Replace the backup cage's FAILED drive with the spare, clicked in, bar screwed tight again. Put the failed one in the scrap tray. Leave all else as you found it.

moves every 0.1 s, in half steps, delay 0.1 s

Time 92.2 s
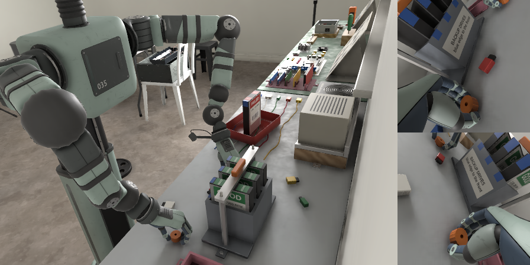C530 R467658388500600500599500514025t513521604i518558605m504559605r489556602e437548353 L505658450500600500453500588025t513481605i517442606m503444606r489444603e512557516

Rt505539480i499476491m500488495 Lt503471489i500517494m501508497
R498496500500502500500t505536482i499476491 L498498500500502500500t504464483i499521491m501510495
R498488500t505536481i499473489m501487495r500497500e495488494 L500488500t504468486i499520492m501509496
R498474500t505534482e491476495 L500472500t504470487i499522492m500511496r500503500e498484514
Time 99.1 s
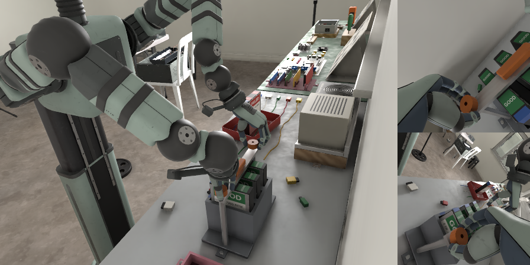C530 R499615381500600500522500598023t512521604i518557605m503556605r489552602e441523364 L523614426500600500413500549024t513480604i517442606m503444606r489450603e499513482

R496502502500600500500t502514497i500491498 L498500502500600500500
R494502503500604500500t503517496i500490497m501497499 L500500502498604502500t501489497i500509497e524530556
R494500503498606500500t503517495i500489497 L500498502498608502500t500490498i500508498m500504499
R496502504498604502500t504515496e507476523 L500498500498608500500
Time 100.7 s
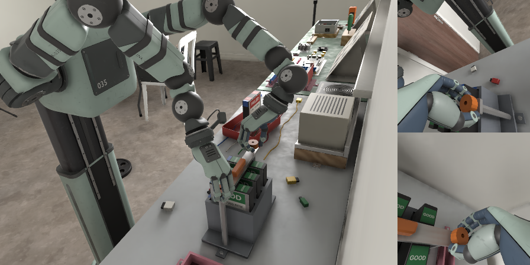C530 R499615381500600500555500416025t512521604i518560605m504559605r489553602e450511390 L523614426500600500596500529025t513480605i519441606m503442605r489449602e505531477

R498498502502404500500t500496500i500504500m500505500r500504500 L498498500500404500500t500506500i499493500m500494500r500493500e511466577
R496498502502404500500i500503500r500504500 L496496498500404500500t500504500i500496499m500494499r500490500
R498496500502404498500t500496500i500501500m500502500r500504500 L496496500500404500500m500496500r500490500
R498496500502400498500r500506500 L498498500500400500500i500501500m500499500
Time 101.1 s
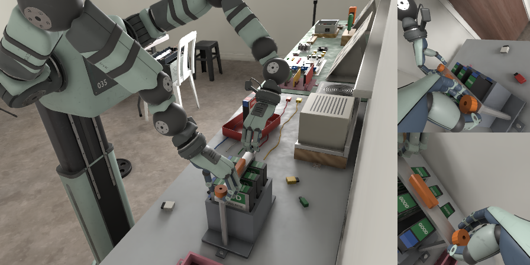C530 R499615382499600500596501472032t513519604i518563605m504563605r489557602e438509372 L523614426500600500553500585034t513484605i518436606m503438605r489443602e507523493

R496500500502396500500r500506500 L498498498502398500500
R496500498502394500500 L498498500502396498500
R496500498502392498500t500499500 L500500500500394498500
R498498498502398498500 L500500500500400498500
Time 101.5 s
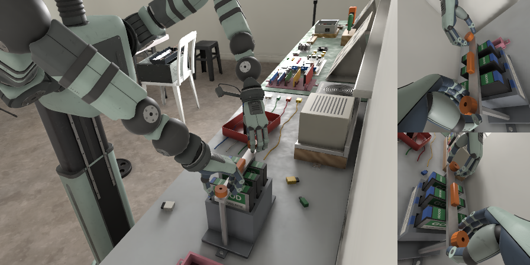C530 R499614382500600500583500556035t512516604i518563605m504564605r489563602e433515361 L523614427500600501468499595035t513484605i518437606m503436605r489436602e505516498

R496500498500404500500 L500498500500404500500
R496500500500406500500 L500498500500406500500
R496500500502406500500r500499500 L500498500502406498500t500499500i500502500m500501500e469504401
R496498500502402500500t500504500i500497500m500496500r500495500 L500500500502402500500t500496500i500506500m500504500r501503500
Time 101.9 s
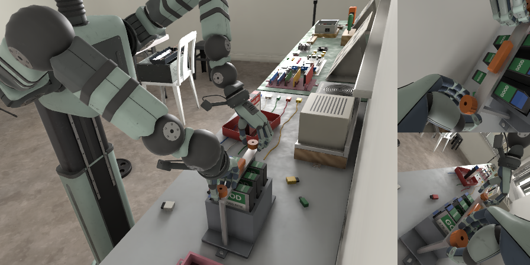C530 R499614381500600500522500598035t512516604i518563605m504564605r489564602e442524365 L523614426500600500413500549035t513484605i518437606m503436605r489436602e499513480

R496498500500398500500t500505500i500495500m500495500r500494500 L500500500502396500500t500495500i500507500m500505500r501505500
R498500500500414500500m500495500r500494500 L500500500502410498500t499495500m500505500
R498500502500442502500t500504500i500495500m500495500 L498500502500438498500t499498500m500502500r500504500
R496498502498490502500t500501500i500499500m500499500 L496500504500486500500t501490498i499507498m500502499r500506500
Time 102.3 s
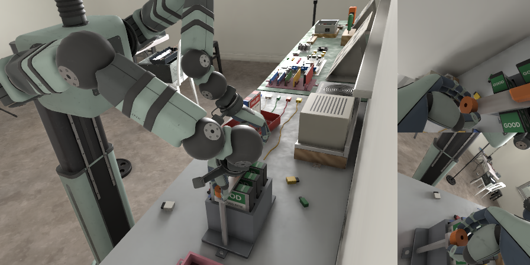C530 R499614381501600500460500592027t513519604i518559605m504559605r489558602e450532371 L523614426500600500401500488026t513481605i518443606m503441605r490440602e493517465

R496498504498540500500t501513497i500493499m500496499r500496500 L496498504500538500500t503480494i499512496m500504498r500506500
R497496506498574500500t503527490i500486495m500493497 L498498504500574500500t502485496i499509497m500503499
R497496506500594500500t504533486i499482494m500490496 L498498504498594502500t500490498i500507498m500501500
R497496506500600500500t503527489i499486495m500492497e447454460 L498498504498600502500t500488497i500509497
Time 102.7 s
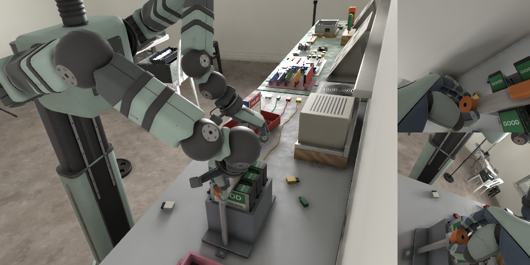C530 R499615381500600500489500599021t512523604i518556605m503557605r489554603e445526367 L523614426500600501401500516022t513478604i517444605m503443605r490447602e496514474

R499496508498598500500t503525490m500491497r500498500 L499498506498598500500t500487496i500510497m500502499
R501496508498596500500t503521493i499488497m501492498 L498498504498596500500t500486496
R501496508500598500500t503517494i500490497m501494498 L498498504498600500500t500483495i499514496m500506498r500503500e534524589
R501496508500602500500t502514496i500493498m501495498 L500498504496606500500t501484496
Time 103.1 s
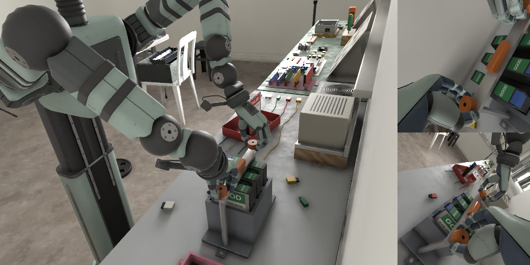C530 R499615381500600500560500580021t512523604i517556605m503557605r489552602e434517361 L523615426500600501438499578022t513478604i518443605m503442605r490447602e504515495

R501498506498606500500t502510498i500495499m500496499 L502498502496608500500
R501498506498608500500t502508498i499496499m500497499e500476520 L500496502498610500500t501485496i499512497m501505499
R500498504498604500500i499497499 L500498504498606500500t501486496i499510497m501503499
R500498502498600500500t502507498 L502498502496604500500t500489497i500508498
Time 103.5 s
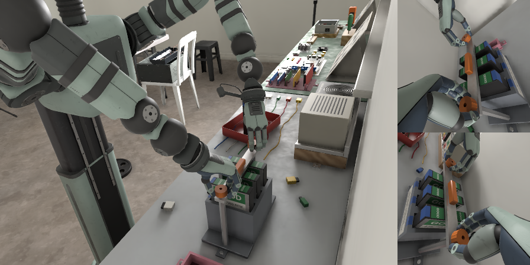C530 R499615381500600500599500513022t512522604i518556605m503558605r489552602e434511365 L523615426500600501514499599022t512478604i518444606m503443605r490450602e507520497

R500498502498596500500t502508498i500495499m500496499 L502498502498600500500t500491498i500507498m500502499
R500498502498596500500t502512497i500492498m500494498 L502498502498598500500t499492499m500502500
R500498502498600500500t502516496i500490498m501493498 L502500502498600500500t499493499i499507499m500502500
R502498500498606500500 L500500502498604498500t499494499i499507499
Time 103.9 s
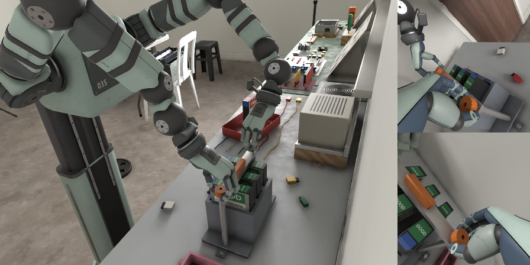C530 R499615382500600500582500443022t513522604i518557605m503558605r489552602e446509383 L523615426499600500578500563022t513478605i518443606m503443605r490450602e507528483

R500498500498590500500t501507498i500496499m500497499 L500498500498588498500t500497499i500503499m500501499
R498496500498562500500t500500499i500501500m499501500 L500500500500560500500t500501500i500500499
R498498502500512500500t500499500r500501500 L500500500500512500500m500500499r500499500
R498498502500462500500t500499500i499501500m500501500 L498498500500464500500t500501500i500500499m500499500
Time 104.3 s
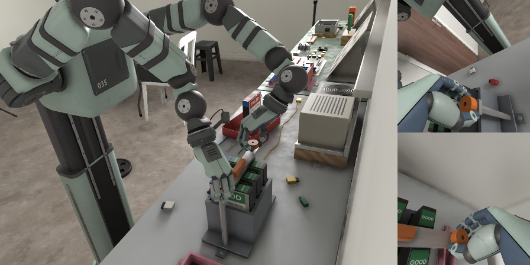C530 R500614381500600500540500408024t512521604i518557605m503558605r489552602e451513392 L523615426500600500599500514024t513479605i518442606m503442605r490450602e505534474

R496498502500426500500t500499500i500502500m500501500r500502500e468480445 L496498500500428498500t500502500i500499500r500498500
R494500503502408500500t500499500i500502500m500502500r500503500 L496498500500406498500t500502500m500498500r500497500
R494500503502402500500t500496500i500505500m500505500r500505500 L498496500500400500500t500505500i500495500m500495500r500494500e511462575
R496498502502402498500i500503500 L498496500500402500500i499494500r500490500
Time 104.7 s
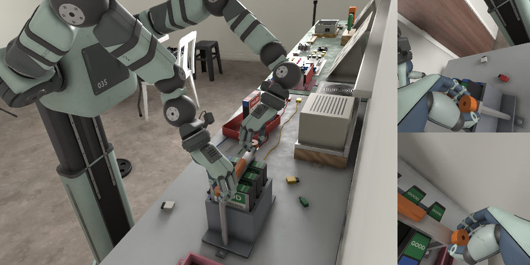C530 R500615382499600500578501437027t513520604i518559605m503560606r489553602e445509382 L523615427500600500582500558027t513480605i518440606m503441605r490448602e506527484

R496498500502402498500r500504500 L498498498500404500500i499496500m500497500r500490500e503476564
R496498500502400500500i500501500r500505500 L498498498500402500500i499499500
R496500500502396500500t500499500m501500500r500506500 L498498500500398500500i500501500
R498500500502392498500 L498498502502394500500
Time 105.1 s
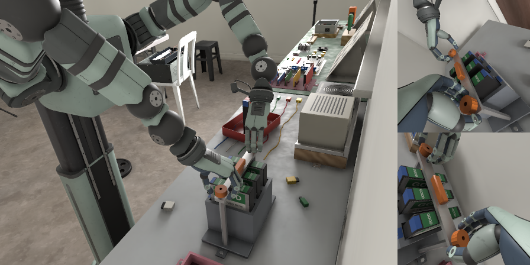C530 R499614382499600500599501516034t513516604i518562605m503564605r489560603e432512362 L523615426499600500510500599035t513484605i517436606m503436605r490437602e506519500

R496498500502392498500 L498498500502394498500
R496498498502398500500 L500500500500400498500
R496500498500404500500 L500500500500404498500e480488434
R498500500500406500500 L500500500500406500500
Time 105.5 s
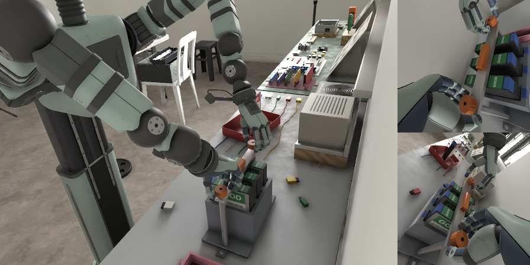C530 R499614381500600500557500582035t513516604i518563605m504564605r489563603e437519362 L523615427500600500437499578035t513485605i518436606m503436605r490437602e503514492

R496500498502404500500 L500498500500404500500
R496500498502402500500t500503500i500496500m500496500r500496500 L500498500502402500500t500496500i500504500m500503500r500503500
R496500500500398500500t500505500i500495500m500495500r500494500 L500500498502396500500t500494500i500506500m500504500r500504500
R496498500500410500500i500495500m500495500 L500500500502408498500m500504500
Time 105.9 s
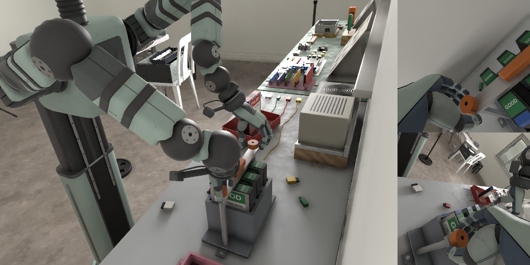C530 R499615381500600500486500599032t513517604i518561605m504562606r489562603e448530369 L523614426499600500401499516032t513483605i518438606m503438605r490438602e495516470

R498498502500440500500t500504500i500496500m500495500r500496500 L498498502502436498500t500495500i500505500m500504501r500504500
R498498504500470500500t500499500i500499500m500499500 L496498502500466500500t500500499m500504501r500504500
R496498504500488502500t501513497i500492498m500496499r500495500 L498500502500486500500t501491498i500505499m500501500r500506500
Rt502525491i499486495m500493497 Lt502483495i500510497m500503498
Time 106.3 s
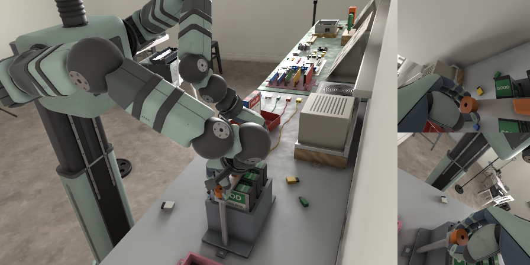C530 R499615381500600500448500586025t513520604i518557606m504558606r489557603e452535373 L523614426500600500403500474025t512481605i518443606m503442606r490443602e492519462

R498498502t502528490i499484495m500492497 Lt503478494i499512496m500503498
Rt502529489i499484495m500491497
Rt502526490r500498500 Lt504478493i499513496m500503499
Rt501522493i500487496m500493498 Lt504479493i500513496
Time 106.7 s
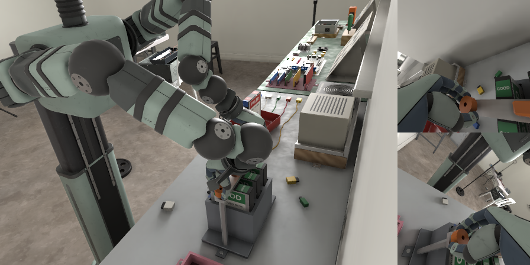C530 R499615381499600501448499585021t514523604i517555605m503557605r489553603e452535372 L523614426500600500404500474022t511478604i518444605m503443604r490447602e491519462

R498498504498506498500t500515495i500491497m500495498 L500498504500506500500t504482495i500511497m500502499
R498498504498532498500t500510498i500494499m500497499 L500498504498532500500t504484495i499510497
R499498506500562500500t500507498i499496499m501498499 L498498502498560500500t503486496i499508497m500501499e526480549
R499498506500584500500t500505499i499497499 L498498502498584500500t502488497i499507498
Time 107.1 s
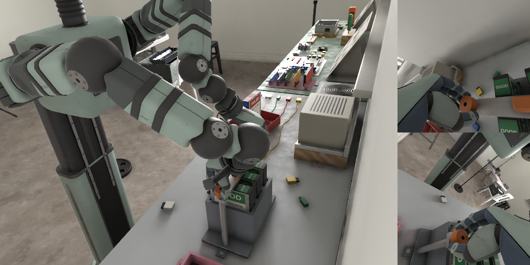C530 R499615381500600500457500590021t513522604i518556605m503557605r489551603e451533371 L523614426500600500401500484022t512478604i518444605m503443604r490447602e492518464

R499500506498596500500t500503499i499498499m500499499 L498498502498598502500t501490498i500508498m501500500
R499498506498598500500e448454464 L498496502498598500500t501487497i500510498m501501500
R501498506500596500500t500508498i500496499m500498499 L498498502498596500500t502485496i500512497m500502500
R500498504500596500500t501514497i500494499m500497500 L498498502498598500500
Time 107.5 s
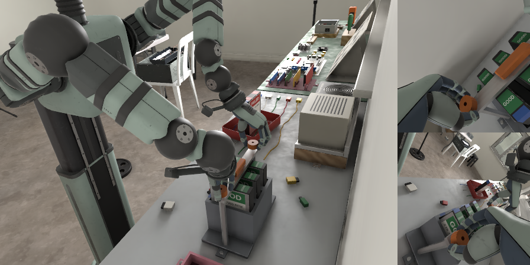C530 R499615381500600500525500597024t513520604i517555605m503557605r489551603e441522364 L523614426500600500413500550023t512478604i518442605m504442604r490447602e500513483

R500498504498600500500t502521494i500491498m500495499 L498498500498602500500t502484495i499513496m500505499r500502501
R500498504498602500500t503523493i500489497m500494498 L498498500498604500500t501486496i499512497m500504499
R502498504498606500500t503520494m500493498r500499500 L498498500498608500500m500503499
R502500502498606500500t503517495i499491497m501494498 L498498500498608500500t501488497i500510498
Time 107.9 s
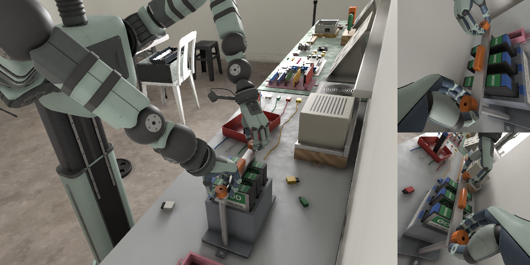C530 R499615382499600500590501544021t512522604i518555605m503557605r489551603e432513362 L523615426499600500481499598022t512478604i517443605m503443605r490448603e506518500

R500500502498600498500t502513497i499493498m501495499e529482541 L498498500498602500500t501488497i500509498m500502499
R500500500498594500500t502509498i499495499m500496499 L498498500498596500500t501490498i500508498m501501500
R500500500498594500500t502506499i500496499m500497499 L498498500500594498500t500491498
R500500500498594500500t502504499i500497499m500497499 L498498502500594498500t500492498i500508498
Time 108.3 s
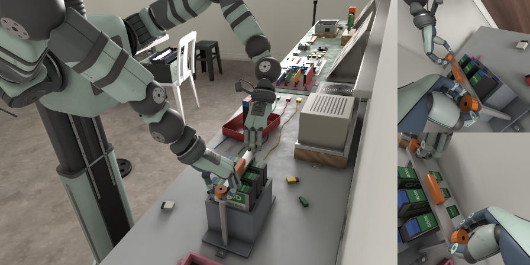C530 R499615382500600500598500479022t512522604i518556605m504557606r489550603e437509369 L523615426500600500548500588022t513478604i518443606m503443605r490449603e507522494

R500500500498600500500t501503499 L498500502500600500500i500508498
R500500500498604500500t500503500i500498500m500498500 L498500502500602500500t500494499i500506499
R498500500500582500500t500501500i500499500m500499500 L498500500502580500500t500498500i500502500m500501500
R496498500500548500500t500501500i500500501m500501500 L496500500502546500500t500501500i499500500m500501500
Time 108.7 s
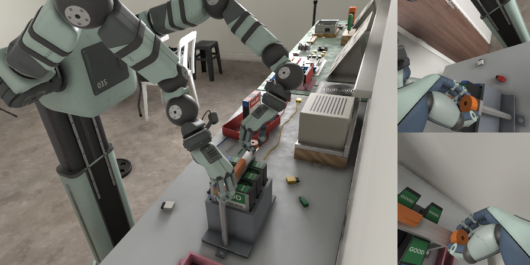C530 R500615381500600500551500414023t513521604i518556606m503558606r489550602e451513390 L524615426500600499597500524023t512478604i518442606m504442605r490449603e505533475

R496500502500496500500t500500499i500501500r500501500 L496498502502494500500m500500499r500499500
R496500502500450500500t500499500m500501500r500502500 L496498502500448500500t500501500i500500499m500499500r500498500
R496500502500422500500i500501499m500501500 L494498503500420500500t500501500i500499500m500499500
R496500504500406500500t499497500i500502499m500503500r500503500 L496498500502406500500t501503500i500497500m500497500r500497500e514466573
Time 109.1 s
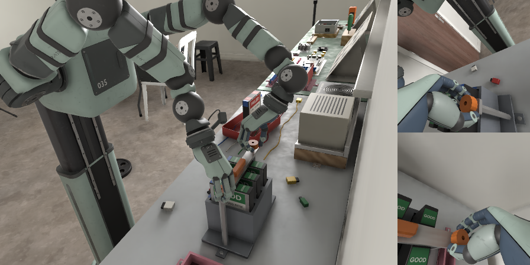C530 R500615381500600500556500417025t514520604i518558606m503558606r489551602e450512389 L524615426500600500595500530025t512479604i518440606m504441605r490448603e506531477

R496498502502402500500t499495500i500506500m500506500r500507500 L496498498502402500500t500506500i500495500m500495500r500493500
R496498500502406500500r500510500 L496498498500406500500t500505500i500497500r500491500
R496498500502404498500t500498500i500504500m500502499r500510500 L496498498500404498500m500498500r500491500
R496498500502398498500i500501500 L498498500500400498500
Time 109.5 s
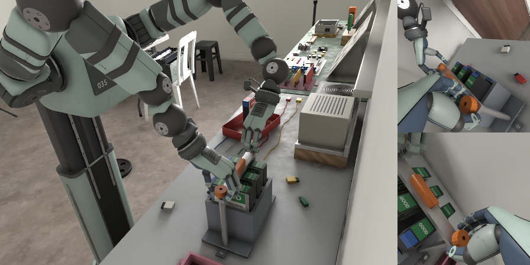C530 R499615382499600500598501482035t513516604i518563606m503564606r489559603e435510368 L523615426500600500543500590035t512484604i518436606m504436605r490440603e507521496

R496498500502396500500m500499500 L498498500500398500500
R498498500502392500500 L500498500500394500500i500501499
R498500498502392498500 L500498502502394498500e490482479
R496500498502400498500 L500498500502400498500
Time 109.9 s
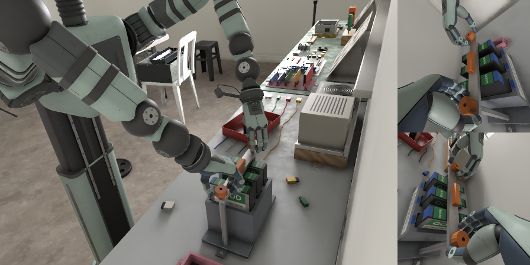C530 R499615382499600500587500550035t513516604i518564605m503563605r489564603e432514361 L523615426499600500476499597035t512485604i518437606m504436605r490436603e506517500

R496500498500404500500 L500498498500406498500e486494433
R496498498500404500500 L500498500500406500500
R496498500500406500500t500501500i499499500m500499500r500498500 L500500502500406500500t500499500m500501500r500502499
R496500500500404500500t500504500i499495500m500495500r500495500 L500500500502400498500t500496500i500503500m500504500r500505499
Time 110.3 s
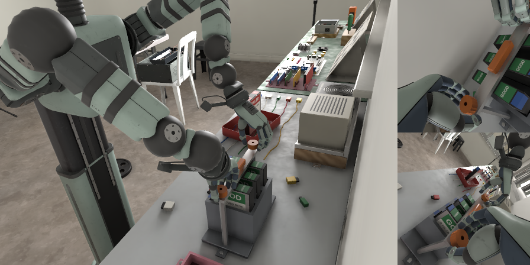C530 R499615381500600500529500596035t513516604i518564606m503563606r489564603e440522363 L523614426499600500417499555035t512485604i518437605m504436605r490436603e502515487

R496500500502398500500t500505500i500494500m500494500r500494500 L500500500502394498500t500495500i500504500m500505500r500506500
R498500500502416500500i500494500m500494500r500494500 L498500500500414498500t500495500m500505500
R498498502500446500500t500504500i500496500 L498500500500444500500t500496500i500504500m500505500r500504500
R496496504498496500500t500505499i500496499m500498499r500495500 L498500502500492500500t500499500i500499500m500501500r500503500
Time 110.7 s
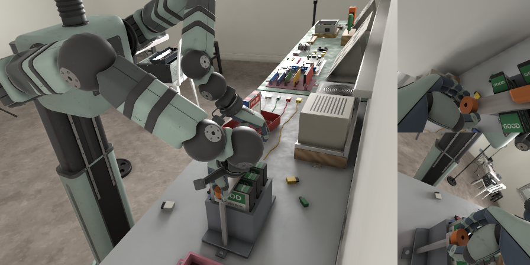C530 R499615381501600501459500591026t513520604i518558606m503558606r489558603e450533371 L523614426500600500401500487027t512481604i518441605m504441605r490441602e494519466

R496498504498544502500t501516495i500490497m500495498r500495500 L498498504500542500500t502488497i500505499m500502499r500503500
R496498504498576502500t502526491i500486495m500493497 L496498504500576500500t503476492i499511497m500505498e532480567
R497496506500594500500t503523492i499488496 L496500504500594500500t502475491i499513496m500506497
R499496506500600500500t503522493m501492498r500498500e445452460 L498498504498600500500t502475490i499513496m500507497
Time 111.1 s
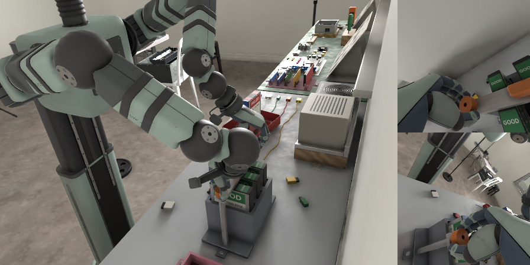C530 R499615381500600500490500600021t512522604i518555605m503557605r489552603e445526366 L523615426500600500402500518021t513477604i518443605m504443605r490445602e499516476

R499496508498598500500t503520494i499489497m501493498 L500498504498598500500t502475490i500514496m500508497
R499496508498596500500t503516495i499491497m501494498 L500498504498596500500i500515495m500510497r500503500e522498586
R499498506500600500500t503513496i500493498m500496498 L500498504498600500500t501478492i499514496m501509498
R501498506500602500500t503509498i500496499m500497499 L500496502498604500500t500482494i499512497m501508498
